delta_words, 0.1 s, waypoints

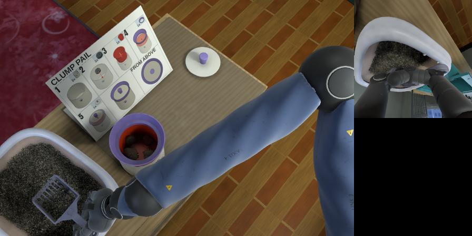R -266 991 121, -57 82 -2, -4 -5 -100, 0, tips 0 -2 164, 15 -28 118, -15 32 178. Base. Camera 1173, 0 92 40, 100 0 0

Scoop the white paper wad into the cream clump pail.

R left 5 tipaway 0t500505498i500504502m500484495 B500499498
